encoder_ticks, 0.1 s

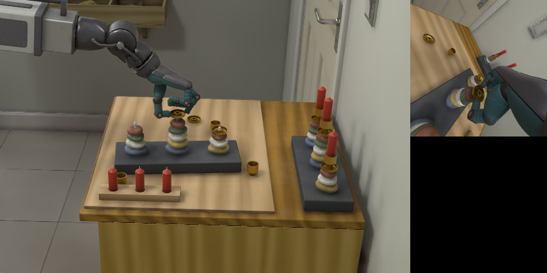R joints 5 83 48 -1 -42 -23, 694 -57 935, 8 -25 -96, 97 23 2, 13, tips 17 26 104, 17 75 105, 7 33 78, -8 29 70, -18 31 63. Torso joints 692. Base. Camera 572 -1483 1667, 12 87 -48, 99 -12 3
2105,2995,48,2040,1566,1788,13,17,26,104,17,75,105,7,33,78,-8,29,70,-18,31,63,692,0,0,2048

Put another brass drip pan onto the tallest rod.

2105,2989,49,2040,1572,1788,11,17,27,104,17,74,105,7,34,78,-8,29,69,-17,32,64,692,0,0,2048
